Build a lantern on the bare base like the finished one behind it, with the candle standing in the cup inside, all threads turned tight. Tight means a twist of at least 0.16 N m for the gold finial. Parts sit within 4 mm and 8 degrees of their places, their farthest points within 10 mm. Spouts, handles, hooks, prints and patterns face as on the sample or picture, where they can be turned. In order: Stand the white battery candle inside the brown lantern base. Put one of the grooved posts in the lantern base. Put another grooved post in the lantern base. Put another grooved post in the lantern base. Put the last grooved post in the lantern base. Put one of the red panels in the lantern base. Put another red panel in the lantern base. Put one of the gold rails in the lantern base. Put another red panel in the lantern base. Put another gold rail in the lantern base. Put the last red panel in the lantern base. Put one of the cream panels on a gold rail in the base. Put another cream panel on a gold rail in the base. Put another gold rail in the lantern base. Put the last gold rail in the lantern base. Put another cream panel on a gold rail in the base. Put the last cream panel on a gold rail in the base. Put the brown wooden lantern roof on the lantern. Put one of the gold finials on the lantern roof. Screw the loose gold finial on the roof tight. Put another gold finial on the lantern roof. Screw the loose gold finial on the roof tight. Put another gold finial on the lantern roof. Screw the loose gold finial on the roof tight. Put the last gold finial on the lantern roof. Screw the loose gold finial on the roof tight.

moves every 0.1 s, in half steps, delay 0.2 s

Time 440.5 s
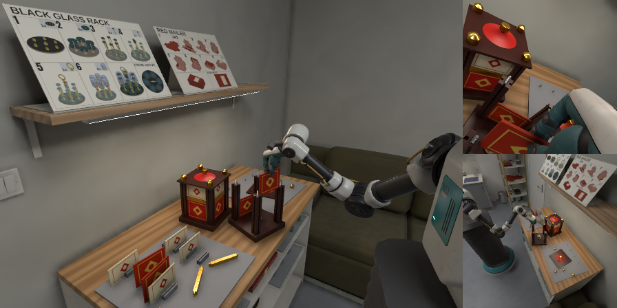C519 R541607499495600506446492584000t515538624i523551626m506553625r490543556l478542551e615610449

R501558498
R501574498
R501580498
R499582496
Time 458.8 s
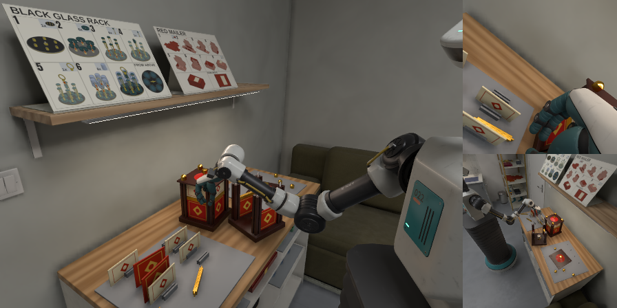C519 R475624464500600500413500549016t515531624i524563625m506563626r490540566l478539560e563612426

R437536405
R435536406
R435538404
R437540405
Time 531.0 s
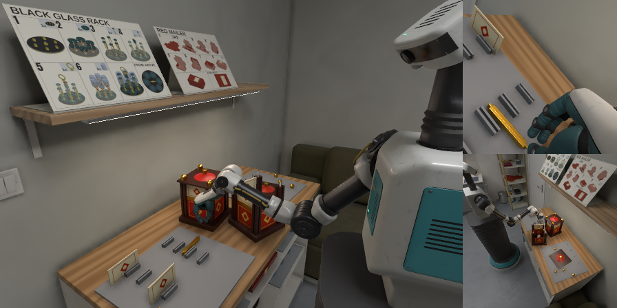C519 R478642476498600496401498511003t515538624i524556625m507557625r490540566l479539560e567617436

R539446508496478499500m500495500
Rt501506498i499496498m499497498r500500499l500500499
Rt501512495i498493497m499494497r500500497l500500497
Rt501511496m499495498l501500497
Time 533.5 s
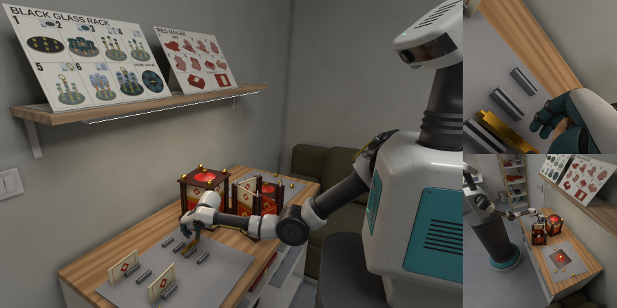C519 R462666475510597520411500545022t515528624i524565626m506565625r490541566l479539560e549613417

R502524499
R502530499
R501528498
R500516494
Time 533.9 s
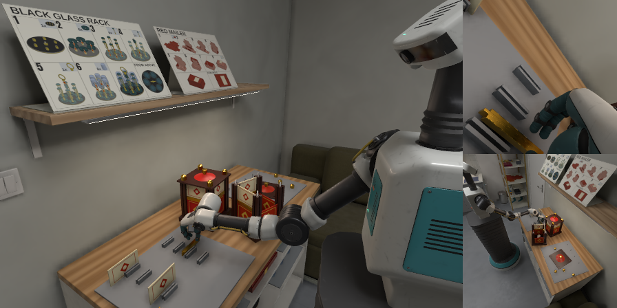C519 R462670475510597520411500545021t515529624i523564626m506565625r490541566l479539560e549613418

R501508489
R503502487
hold
Ri501501500
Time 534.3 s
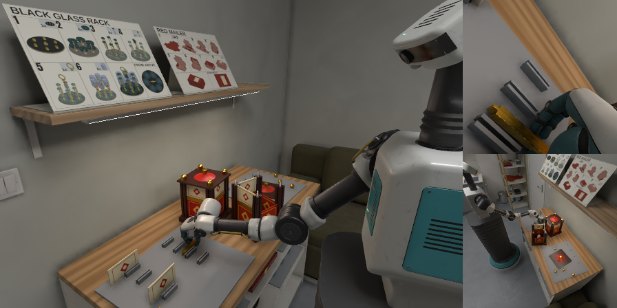C519 R462674474510597520411500545021t515529624i523564626m506565625r490541566l479539560e549613417

hold
Rt500504500i501495500m500496500
Ri501496500
Rt500504500i501495500m500496500
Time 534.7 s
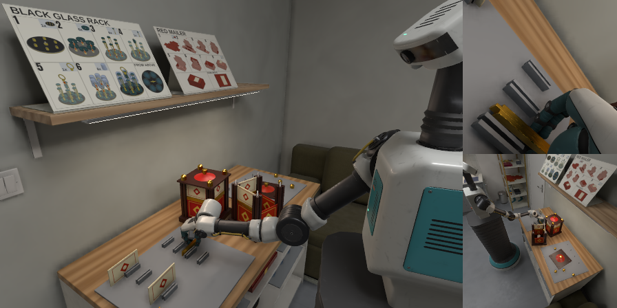C519 R462674474510597520411499545019t515530624i523563625m506564625r490541566l479539560e549613417

Rt500504500i500494500m500496500
R503500495t500504500m500496500
Rt500499500i500500499m500495500
Rt501505498i499496498m500499499
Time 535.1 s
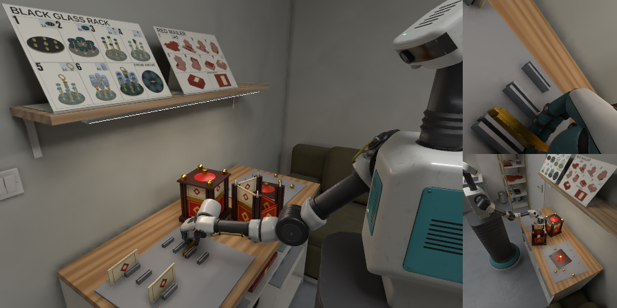C519 R462673473510597520411499545011t515533625i524559626m506560625r490541566l479539560e549613417

Rt501512496i499493498m500497498r500500498l500500498
Rt502519494i498490497m500495497r500500497
Rm500493497l501500497
Ri498490496m500492496r500500497
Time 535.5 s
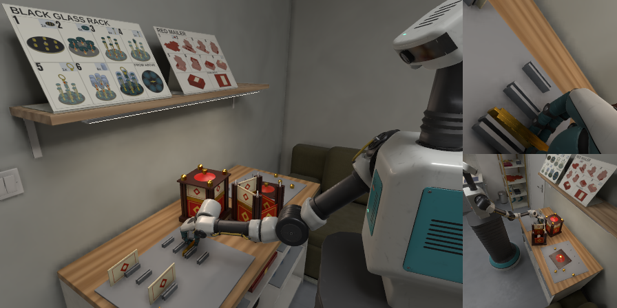C519 R462673473510597520411499545009t515534624i524558626m506559625r490541564l479539558e549613417

Rr500500497l501501498
Rl500500498
Rr499500497l500500498
hold
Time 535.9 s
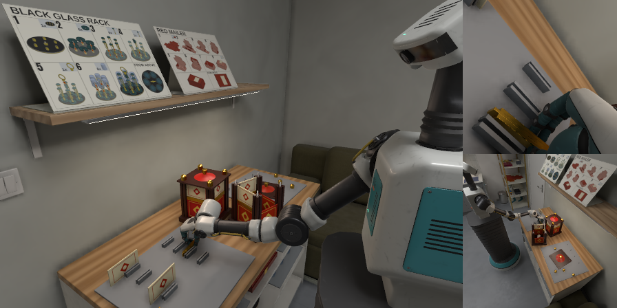C519 R462674473510597520411499545009t515535624i524558626m507559625r490540560l479540555e549613417

R503498497r500501497l500501498
R503488497
R505474497
R513450494500494500500t502514495i499491497m499494497r499501498l500501498
R528432488500486500500t502511497i499493498m499495498
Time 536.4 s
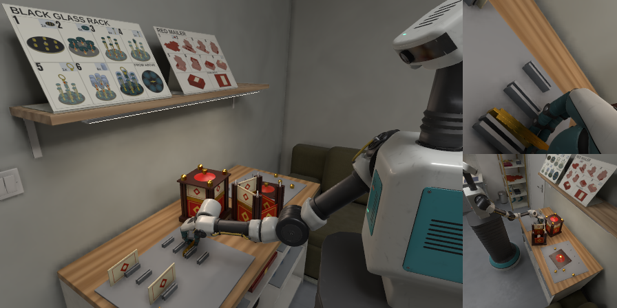C519 R462672473510597520411500545009t515535624i524558625m507559625r490541557l479540553e549613417

R548424487500478500500t502512496i499492498r500501499
R567422486500472500500t501515495i498491497m499494497r500501499
R578418491500468500500t502517495i498490497m499493497
R582412497500466500500t502517494
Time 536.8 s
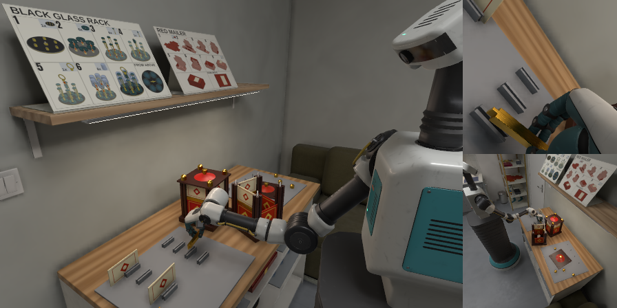C519 R470659471507597521406499533009t515534624i524558626m506559625r490542556l478541551e559621415

R581408507500464500500m500493497
R577406517500464500500i498490496
R572404530500462500500
R565402541498462501500
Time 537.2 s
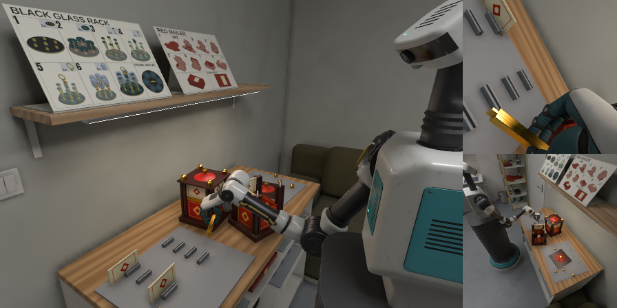C519 R486642472501597523401499510009t515535624i524558626m506559625r490543556l478541551e573625424

R556402553498464501500
R546404564498464501500
R535408576498464501500
R525412584498464501500
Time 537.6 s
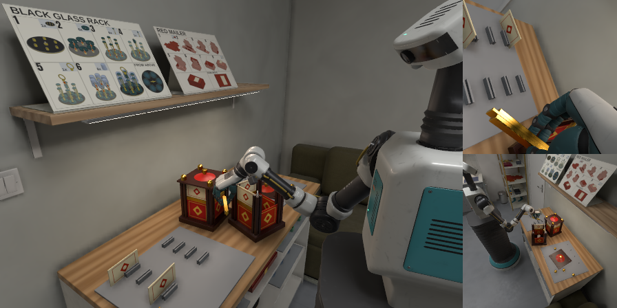C519 R497624482495597522401498485009t515535624i524558626m506559625r490543556l478541551e586616449

R515424585499468502500
R505440579499472502500
R500462562501478502500
R497480542500486500500
